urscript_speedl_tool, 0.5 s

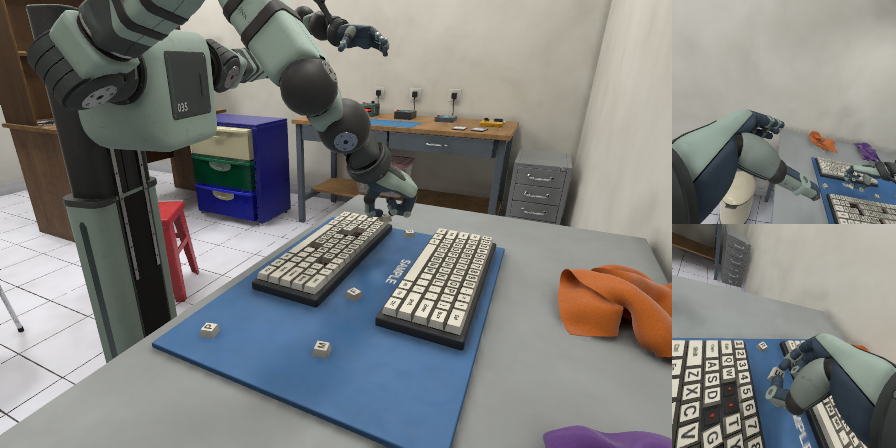R 85 242 631, -8 95 30, 96 -1 28, 5, tips 15 25 90, 15 49 93, 5 37 60, -8 34 54. L 62 -32 1012, 1 42 -91, -99 10 3, 81, tips 13 10 103, 18 -89 104, 3 -89 105, -11 -90 102. Base. Camera 311, 0 37 93, 100 0 0

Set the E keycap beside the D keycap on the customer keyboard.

speedl(in_tool([0.010, -0.010, -0.001, -0.24, 0.00, 0.69]), a=5) # right
rq_move(248) # right
set_thumb([0.000, 0.000, 0.000]) # right
set_index([0.000, 0.000, 0.000]) # right
set_middle([0.000, 0.000, 0.000]) # right
set_ring([0.000, 0.000, 0.000]) # right
speedl(in_tool([0.000, 0.000, 0.000, 0.00, 0.00, 0.00]), a=5) # left
rq_move(0) # left
set_thumb([0.000, 0.000, 0.000]) # left
set_index([0.000, 0.000, 0.000]) # left
set_middle([0.000, 0.000, 0.000]) # left
set_ring([0.000, 0.000, 0.000]) # left
set_base([0.000, 0.000, 0.000])
